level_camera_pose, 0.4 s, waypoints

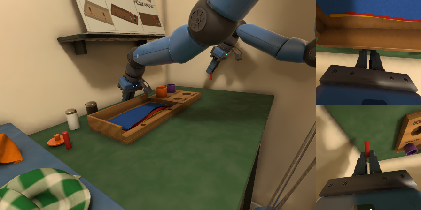R 265 132 882, -39 85 35, -67 0 -74, 13. L -153 218 723, -35 84 41, -76 0 -65, 13. Base. Camera 249, -2 33 94, 100 6 0
R566533470461585535433500426013 L462555431465584541424500435013 B500500500

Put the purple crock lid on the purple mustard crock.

R566533470461585535433500426008 L462554431464584541424500435008
